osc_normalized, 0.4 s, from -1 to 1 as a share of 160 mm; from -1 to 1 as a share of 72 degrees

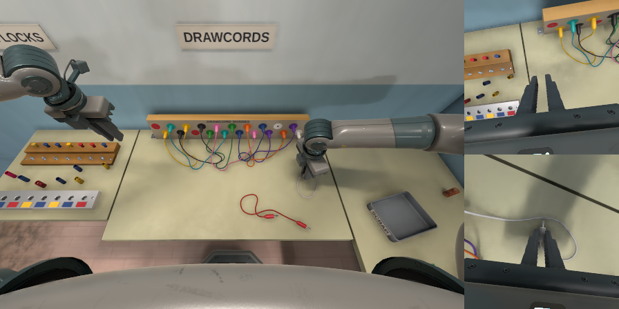R 467 -286 16, 5 -20 -98, -97 -23 0, 12. L 501 367 206, 20 0 -98, 0 -100 0, 17. Base. Head 0 56. Camera 126 1 664, 56 0 -83, 0 -100 0

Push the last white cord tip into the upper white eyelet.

[0.016, 0.014, 0.138, 0.000, 0.002, 0.049, 1.00, 0.000, 0.000, 0.000, 0.000, 0.000, 0.000, 0.73, 0.000, 0.000, 0.000, 0.000, 0.000]
